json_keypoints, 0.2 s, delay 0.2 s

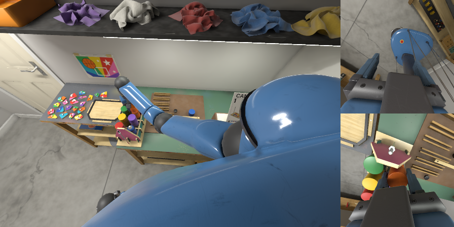R 633 -33 1053, 0 0 -100, -3 -100 0, 48. L 172 220 885, 0 0 -100, 5 -100 0, 94. Base. Head -28 58. Camera 91 -32 1741, 47 -25 -85, -47 -88 0
{"right": {"points": [633.0, -32.3, 1172.9, 634.1, 1.5, 1052.8, 632.1, -66.9, 1053.0]}, "left": {"points": [171.8, 220.2, 1004.7, 174.4, 163.3, 884.7, 168.8, 277.2, 884.8]}, "base": [0.0, 0.0, 0.000], "head": [-0.487, 1.012]}

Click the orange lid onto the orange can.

{"right": {"points": [633.5, -32.3, 1146.4, 634.7, -0.2, 1026.3, 632.7, -65.1, 1026.5]}, "left": {"points": [171.7, 219.8, 1004.9, 174.3, 163.0, 884.8, 168.7, 276.8, 884.9]}, "base": [0.1, 0.0, 0.000], "head": [-0.489, 1.011]}
